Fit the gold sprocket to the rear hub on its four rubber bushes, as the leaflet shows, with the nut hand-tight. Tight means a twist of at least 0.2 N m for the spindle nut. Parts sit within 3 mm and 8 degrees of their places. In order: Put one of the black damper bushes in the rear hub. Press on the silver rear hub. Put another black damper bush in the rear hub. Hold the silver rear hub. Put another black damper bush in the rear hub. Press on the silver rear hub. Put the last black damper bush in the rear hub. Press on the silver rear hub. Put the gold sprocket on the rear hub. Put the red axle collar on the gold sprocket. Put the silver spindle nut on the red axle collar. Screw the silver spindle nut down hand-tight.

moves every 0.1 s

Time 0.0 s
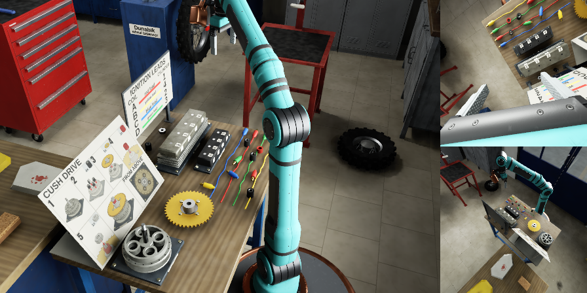C538 R503667612500600500442500419110

R500499498
B499498501
B498494504
B496488508
B494481513
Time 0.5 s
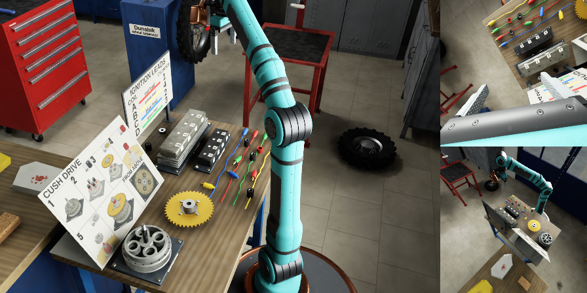C538 R503667612500600500443500418110

B492474517
B490467521
B488461524
B486456528
B485451532
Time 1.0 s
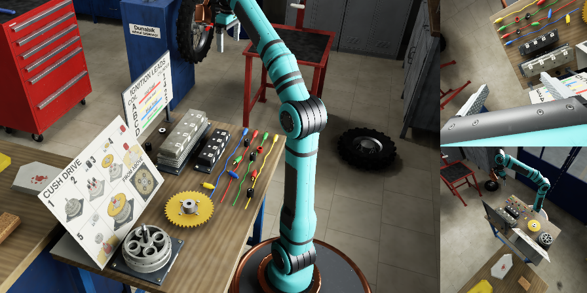C538 R508667619500600500450500413110

B484446535
B483441538
B482438541
B481434543
B480431544
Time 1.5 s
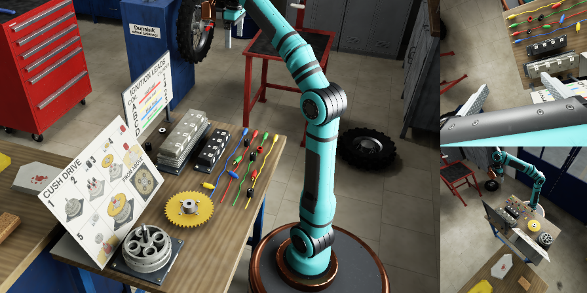C538 R513667630500600500463500407110

B479429546
B479427547
B478426548
B478425548
B479426548
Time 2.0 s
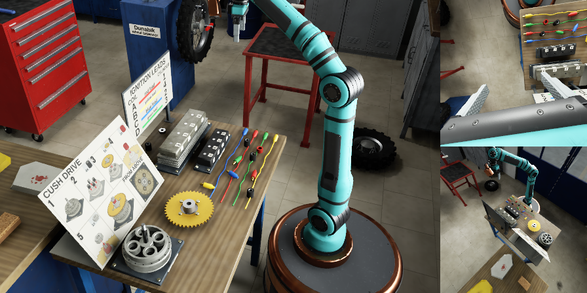C538 R519667644500600500479500402110

B479427547
B479428546
B480430545
B481432544
B481436542
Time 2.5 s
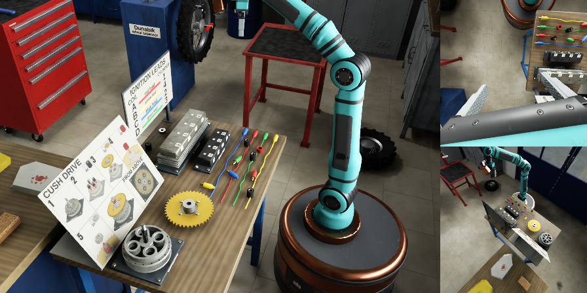C538 R521667658500600500495500400110

B482440539
B483444536
B485448533
B486453530
B487459527
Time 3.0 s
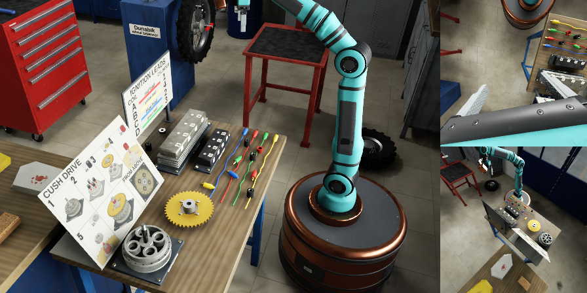C538 R521667669500600500507500400110

B489465523
B491472519
B493478514
B495484510
B497491506
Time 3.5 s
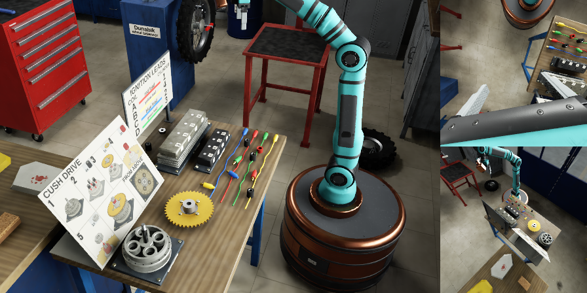C538 R521667674500600500513500401110

B499496503
B501496503
B503493505
R501499501 B505488508
B507482512
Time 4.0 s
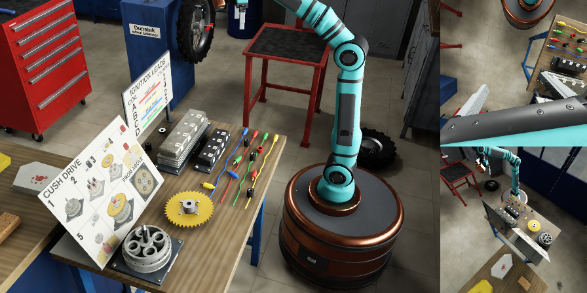C538 R518667674500600500515500401110

B508477516
B510473519
B512469521
B514464524
B516460528
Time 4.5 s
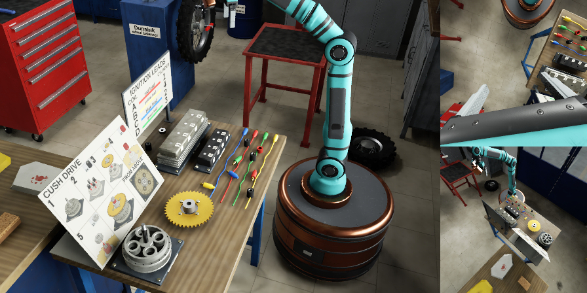C538 R507667678500600500522500402110

B517456531
B519452533
B520448535
B522445538
B523442540
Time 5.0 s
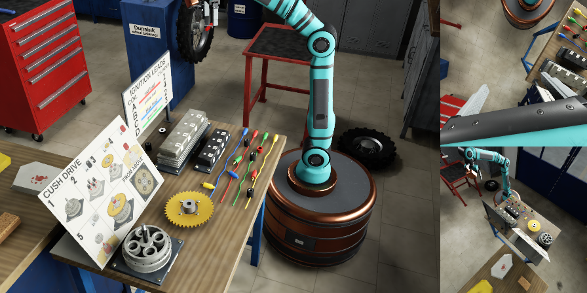C538 R487667683500600500534500406110

B525439542
B526437544
B527435546
B527433547
B528430548
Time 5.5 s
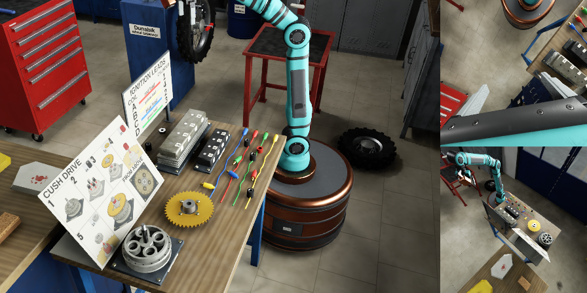C538 R460667685500600500549500413110

B529429549
B530428550
B530427551
B530426551
B530426551
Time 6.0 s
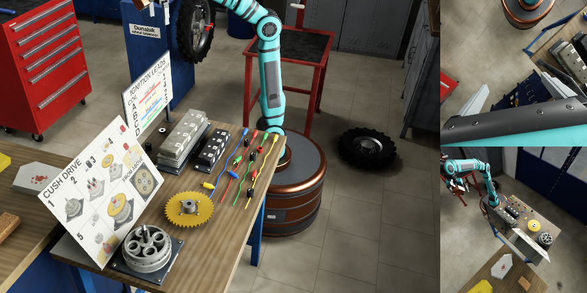C538 R430667682500600500564500423110

B531427551
B531427551
B530428551
B529429550
B529430549
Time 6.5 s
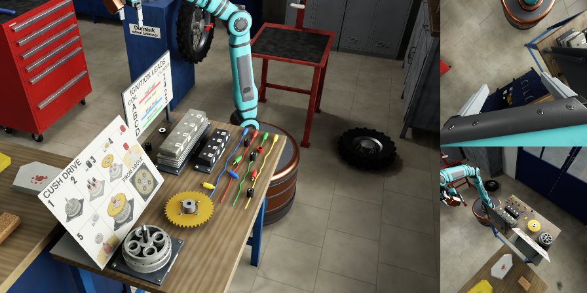C538 R405667674500600500575500434110

B528431547
B527433546
B526436545
B525439543
B524441541
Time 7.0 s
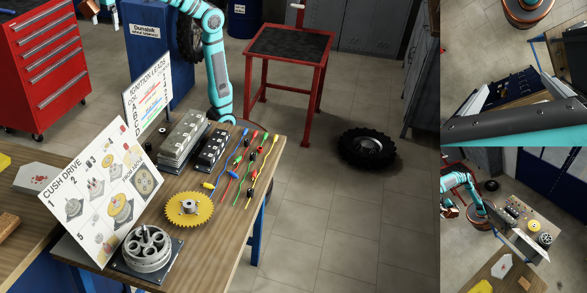C538 R378667661500600500586500449110

B522444539
B521447536
B519451534
B518455531
B516459529
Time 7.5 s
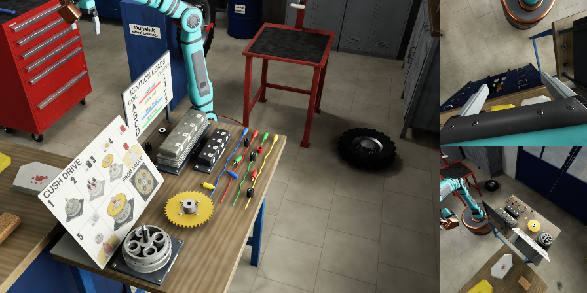C538 R362667651500600500591500459110

B515463526
B513467523
B511471519
B509476516
B507481514
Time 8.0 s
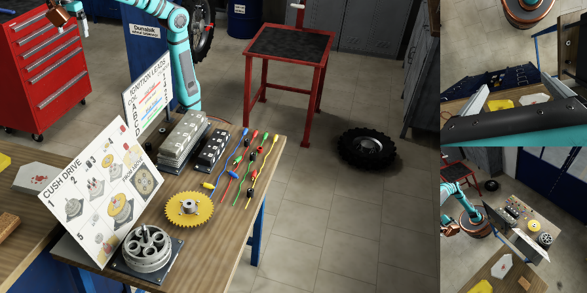C538 R352667642500600500594500467110

B505485510
B503490507
hold
hold
hold
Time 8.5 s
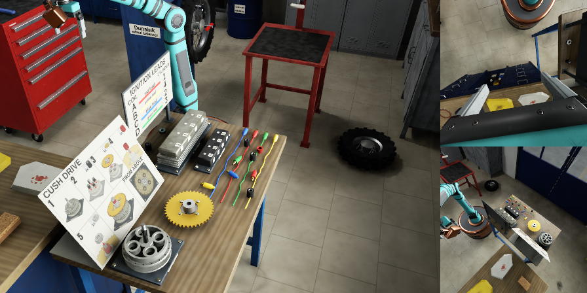C538 R350667640500600500595500468110

hold
R505506497500503500460
R511514492501507500460
R519525485501513500460
R524532479502517499463
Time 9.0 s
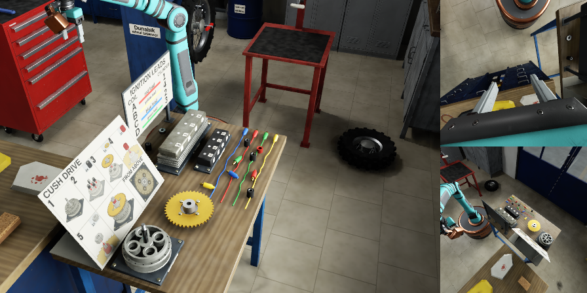C538 R354673637500600501591500459058

R527539476503520498500
R529541474503521498500
R529542474504521497500
R529542474504521496500
R529542475505521495500
